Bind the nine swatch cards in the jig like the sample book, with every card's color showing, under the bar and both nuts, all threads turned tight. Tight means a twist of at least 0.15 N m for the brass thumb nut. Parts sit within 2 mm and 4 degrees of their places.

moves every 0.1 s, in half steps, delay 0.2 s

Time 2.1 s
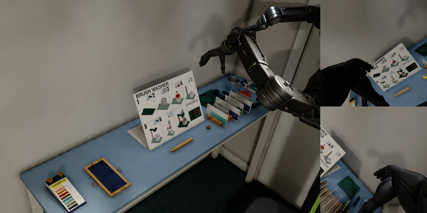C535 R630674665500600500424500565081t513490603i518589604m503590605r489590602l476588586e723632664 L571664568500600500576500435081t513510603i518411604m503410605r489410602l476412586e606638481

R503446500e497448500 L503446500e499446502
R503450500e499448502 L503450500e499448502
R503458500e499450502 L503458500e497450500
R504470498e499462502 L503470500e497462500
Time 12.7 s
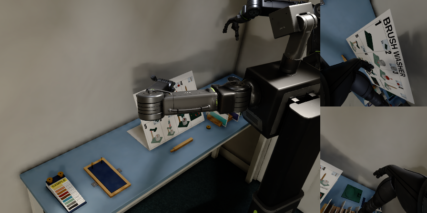C535 R602658647500600500452500588081t513490603i520589604m505590605r491533560l482532554e689615612 L529715590543519588524403509081t513511603i520411604m505410605r492466556l482468550e505661484

R500502500502498501500
R490508503504494505500
R478516509506488509500e497528518
R468526513509480514500e498546526
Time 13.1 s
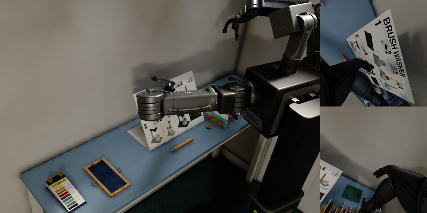C535 R602659647500600500452500588081t513489603i520589604m505590605r491534556l482533550e689615612 L529715590543519588524403509081t513511603i520411604m505410605r492466556l482468550e505661484

R457534518514474521500e500562533
R448542519518470526500e501576536 L503498500
R444544518523466532500e505590536
R445546517528462536500e512604534
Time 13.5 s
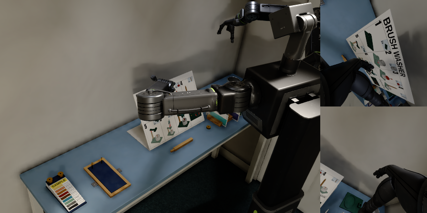C535 R595663649491599506442490581081t513489603i520589604m505590605r491534555l482533550e688621616 L529715590543519588524403509081t513511603i520411604m505410605r492466556l482468550e505661484

R450544513533458540500e518616529
R460544510536458542500e527624520
R476546509543460542500e534634511
R496552509550462540500e544636498 Le499496504
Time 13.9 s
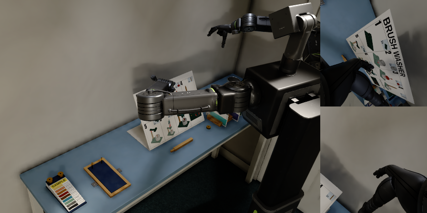C535 R585671653469594517431466563081t513489603i520589604m505590605r491534555l482533550e690637621 L529715590543519588524403509081t513511603i520411604m505410605r492466556l482468550e505661484

R519562512559464534500e553636482
R544578508566466522500
R564598501571466508500
R579620484572466494500
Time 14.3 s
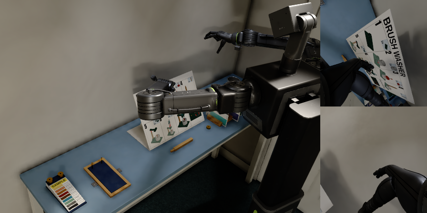C535 R583679656445577532430437533081t513489603i520589604m505590605r491534555l482533550e697659622 L529715590543519588524403509081t513511603i520411604m505410605r492466556l482468550e505661484

R588636469570462480500
R593648452566460469500
R597654443560456460500e566540442
R602656434553454452500e561528445
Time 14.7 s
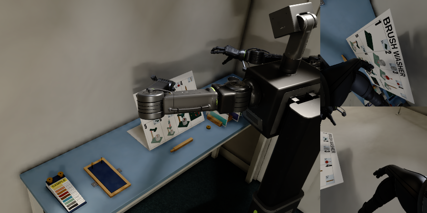C535 R596698654439562549425434491081t513489603i520589604m505590605r491534555l482533550e709676614 L529715590543519588524403509081t513511603i520411604m505410605r492466556l482468550e505661484

R604654431547454447500e555516449
R606646432538456446500e549506454
R602630437531460448500e541500461
R596610445523466452500e534496468
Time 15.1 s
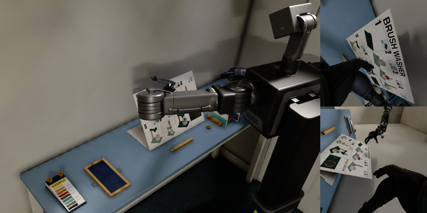C535 R612724644442562554419464454081t513489603i520589604m505590605r491534555l482533550e720682604 L529715590543519588524403509081t513511603i520411604m505410605r492466556l482468550e505661484

R582588454518472459500e526494475
R565564466511478468500e518494483
R545542476507484478500e510496490
hold
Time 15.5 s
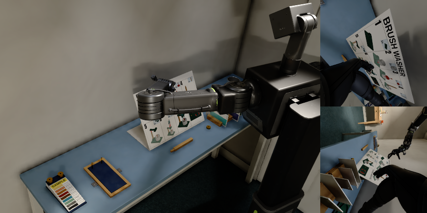C535 R628743635449568552424493435081t513489603i520589604m505590605r491534555l482533550e726682597 L529715590543519588524403509081t513511603i520411604m505410605r492466556l482468550e505661484

hold
hold
hold
hold
